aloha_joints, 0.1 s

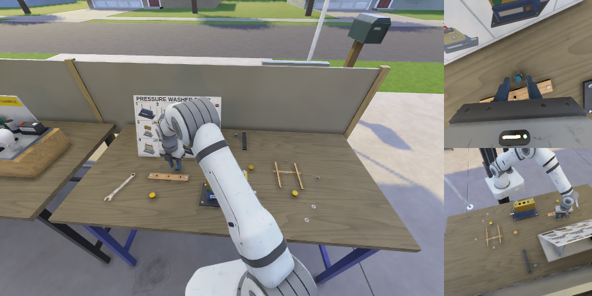R joints -24 49 82 0 50 54, 638 255 33, 0 0 -100, -50 -87 0, 35. Torso joints 465. Base. Camera 5 135 703, 73 -13 -67, -18 -98 0
[-0.417, 0.857, 1.423, -0.003, 0.865, 0.940, 0.31, 0.465, 0.000, 0.000, 0.000]

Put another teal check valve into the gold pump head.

[-0.417, 0.867, 1.431, -0.003, 0.847, 0.940, 0.11, 0.465, 0.000, 0.000, 0.000]
